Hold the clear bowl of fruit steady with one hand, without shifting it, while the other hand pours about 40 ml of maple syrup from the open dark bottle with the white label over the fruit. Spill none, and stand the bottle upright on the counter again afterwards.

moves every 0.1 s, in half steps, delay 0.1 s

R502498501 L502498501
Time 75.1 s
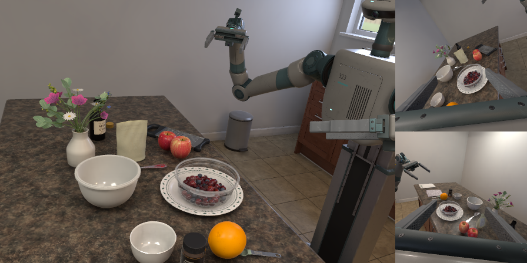C524 R532552574476523406403499525128e574614657 L582570427422534552562537569128e675623390

R498502499 L500500500501498498500
R493506497500502500500 L497504501502496496495
R479516493500506500500 L492510503503492493500
R463526489503510499497 L485516505506486490493
R443538485503514497500 L475526507509480484500
R426550480503518497500 L468534510511474479493
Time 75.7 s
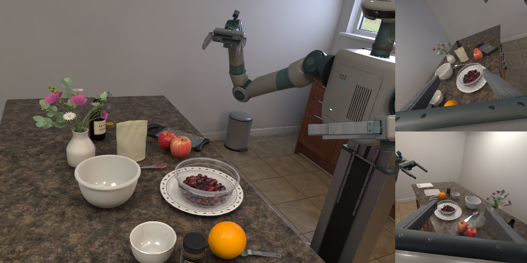C524 R528555573473524407404499527125e575616656 L581572427421536549560534572116e675622390

R412560476503522497500 L461540510515470474500
R407566474503524497495 L459542511516468472494
R403568472503526497500 L459544511516468472500
R402570474505526498500e492526468 L460544512514468471493
R402570474505524498500e488526462 L460546513514466471500
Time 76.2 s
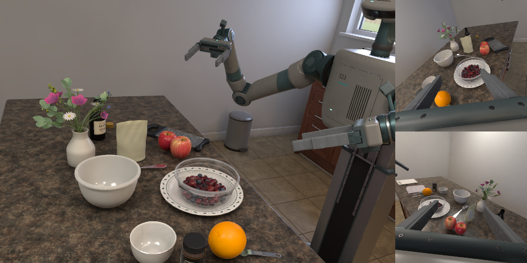C524 R509568568460527412409501542120e575620653 L572581429419546536548515587103e670620389

R402568474503524497496e485524459 L460546513514466471493
R402568474504526495500e481524457 L460544513516466472500
R402568474504526495500e480522455 L462544512517466470493
R402568474505526498500e478522449 L462544512517466470500
R402568474505526498497e478522445 L464544513514468471493e440480509
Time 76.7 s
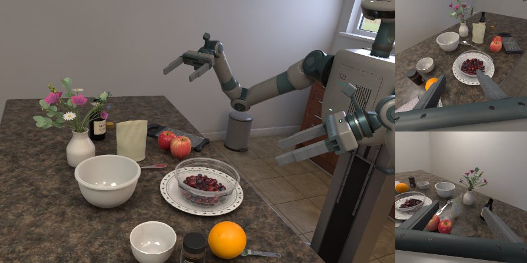C524 R487583562446531422418502557116e571625644 L562591432424561523525495597082e657618391

R402568474505526498500e476524438 L463544515514468471500e451464497
R404566475503526497500 L464544513514466471494e461450486
R404566475503524497500 L464544513516466472500e456454492
R404566475503524497495 L464544513516466472493e453460498
R404568475504526495500 L465544516517468470500e451454499
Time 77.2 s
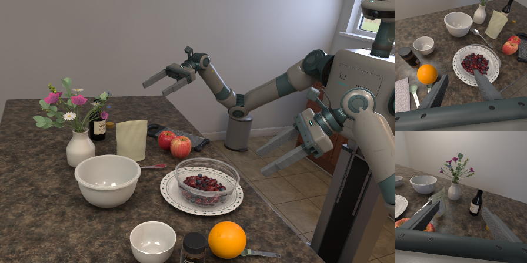C524 R466599556434535434430502571113e567630632 L554601435434575512497481598069e646611390

R404566475506526496500 L465544516517468470493e453450498
R407566474505526498500 L465544516516468472500e454452500
R408564476505524498497 L468542515513468473497e452456506
R418558478503522497500 L470536514513470475500e451468514
R430548481503518497500 L475530513511474479500e457476514
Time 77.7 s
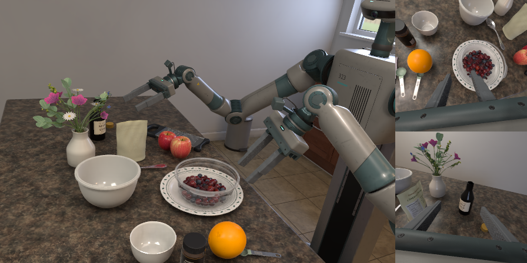C524 R446612551425539447442501582105e561633616 L546611438448585508471474592052e635601391

R449534487503514499500 L482522512509482484500e469484513
R465522490502510501500 L489514506506488490500
R483512495500508500500 L496506505505492493500
L499502502502496496497
L502500501500498500497
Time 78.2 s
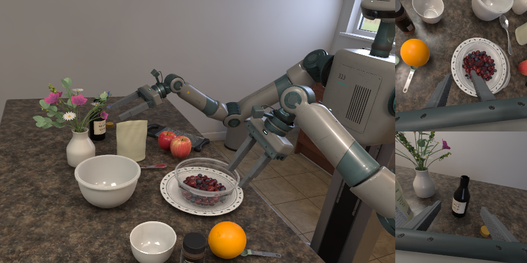C524 R433622548420541457452500588105e558632606 L541617440460591507453473584052e628597393

hold
hold
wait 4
R503496499
R504494500 L504496500
hold
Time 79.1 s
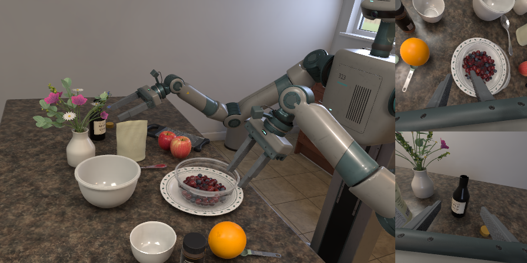C524 R432622548420541457453500588105e558632605 L541617440460591507452473583049e628597393

hold
hold
R500498500 L502498501
R493504495 L499504502
R481510488500500500496 L495514502500500500497
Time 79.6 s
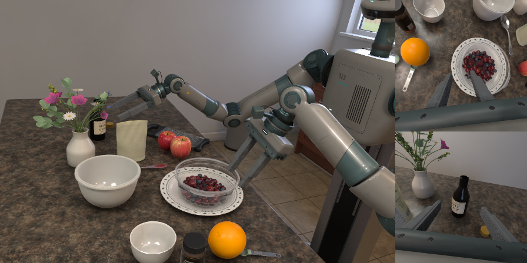C524 R432622548420541457453500588105e557632605 L541617440460591507452473583049e628597393

R462524477 L488528503
R444534468 L481542505500500500497
R434542461500500500497 L478550506
R430542460 L478552506500500500497
R438536463500500500497 L480548507
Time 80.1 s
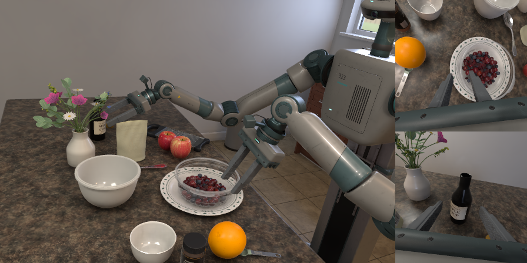C524 R422629542420541457453500588098e553629598 L537625441460592507452473583040e628600395

R448528469 L482540506500500500497
R462518477500500500497 L490528504
R476510485 L495518502499500502497
R490504494501500503497 L497510501
L500504500500500500497
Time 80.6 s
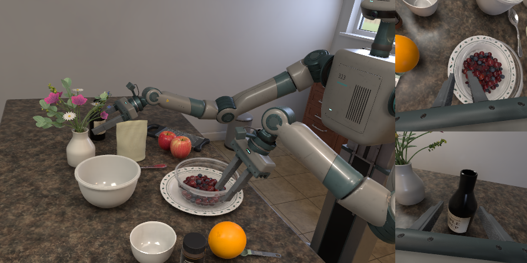C524 R412635536420542457453501588092e547621590 L534632442461592507452473583034e627604397

R502498501500502500497
L502498501500500500497
R502496501500500500497
L502496501502500501497
R503496499500500500497
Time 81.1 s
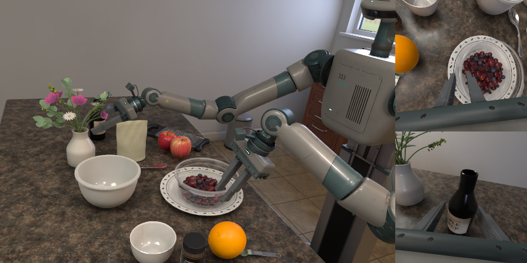C524 R411635536420541457453500588083e546620589 L534633442460592507452473583025e627605397

L503498499500500500497
R503498499500500500497
L503498499499500502497
R504498502500500500497
R504496502 L504498502500500500497
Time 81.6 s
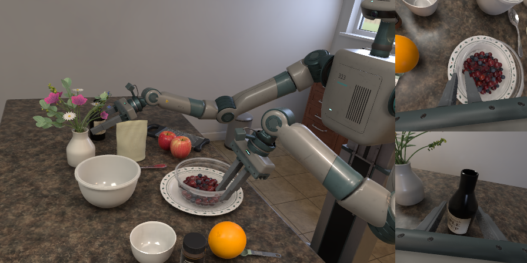C524 R411635536420542457453500588074e546620589 L534633442460591507452473583019e628605397

R504496500500500500497
L502498501500500500497
R503496499500500500497
L502498501500500500497
R502496501500500500497
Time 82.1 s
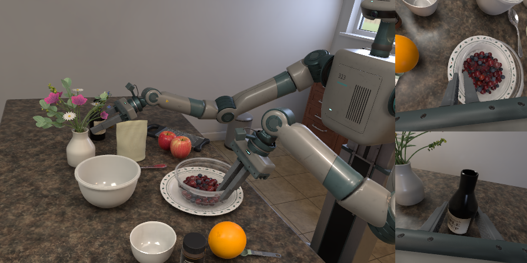C524 R411635536420542457453500588068e546620589 L534633442460591507452472583011e628605397

L502498501500500500497
R504498502499500502497
hold
R504498500500500500497
hold
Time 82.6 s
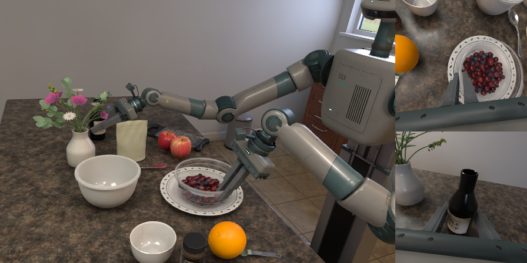C524 R411635536419541457453500588059e546621589 L534633442460591507452472583010e628605397

R503496499500500500497
hold
R502496501500500500497
hold
hold
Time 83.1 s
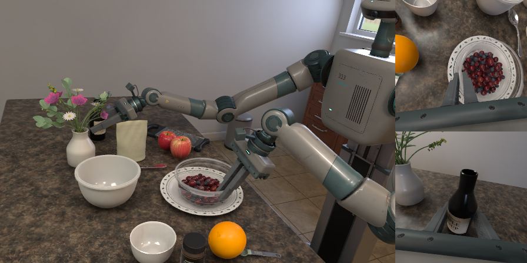C524 R411635536420542457453500588058e546620589 L533633442460591507452472583010e628605397

hold
hold
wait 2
R506490500500500500490
R510482502500498500500
R526470506500494500500
